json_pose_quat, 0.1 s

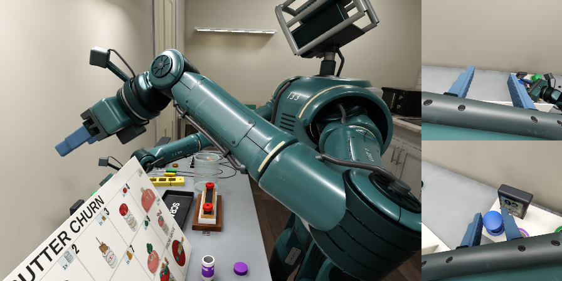R 660 148 71, 57 53 -63, 69 -73 0, 34. L 536 357 359, 82 -7 -57, -9 -100 -1, 61. Base. Camera 273 768 499, 8 -96 -28, -99 -10 4
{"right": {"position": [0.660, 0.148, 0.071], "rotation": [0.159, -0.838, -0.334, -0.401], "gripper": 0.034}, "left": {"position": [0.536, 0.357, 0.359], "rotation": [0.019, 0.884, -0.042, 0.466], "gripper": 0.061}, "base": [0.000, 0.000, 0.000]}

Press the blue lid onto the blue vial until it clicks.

{"right": {"position": [0.660, 0.148, 0.066], "gripper": 0.017}}
